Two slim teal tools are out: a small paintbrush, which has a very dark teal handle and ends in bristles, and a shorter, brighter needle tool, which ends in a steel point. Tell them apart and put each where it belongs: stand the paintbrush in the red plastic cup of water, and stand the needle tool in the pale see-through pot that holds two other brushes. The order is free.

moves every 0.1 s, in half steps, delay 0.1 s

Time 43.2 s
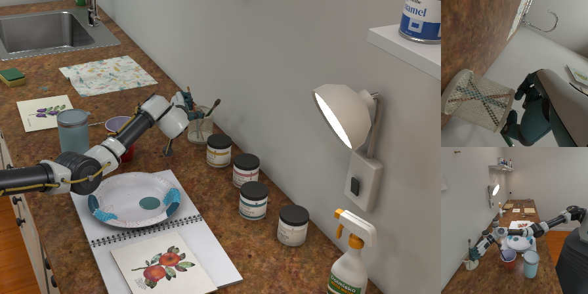C532 R491713652570527566432496573014t517526606i517568608m506543572r490541563l478540557e419705545

R488440484t499495500i499505500r500500502
R496428480498498500500
R515418464r500500501l501500501
R533414450r500499501
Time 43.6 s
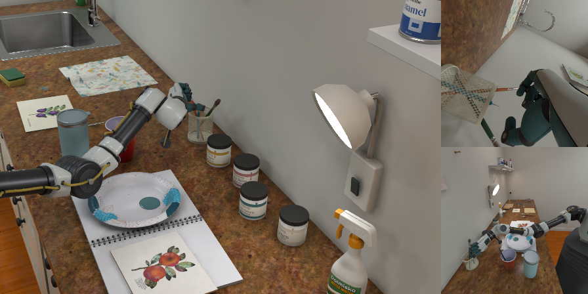C532 R490702649569528567431496573025t516519606i516574608m506544574r490541565l478540558e421704543

R541420442502500500500
R538428445l500499501
R529444453502502500500
R518460468
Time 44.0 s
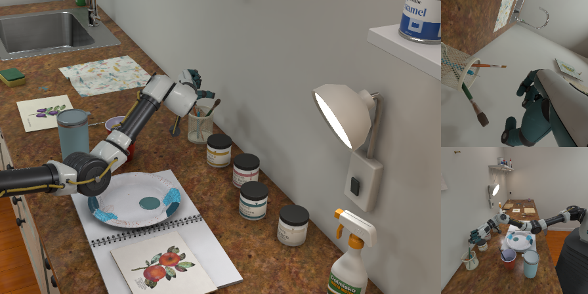C532 R499687638569527567431496573025t516519606i516574608m506544574r490540566l478539560e427699538

R507478482
R501488494
hold
hold
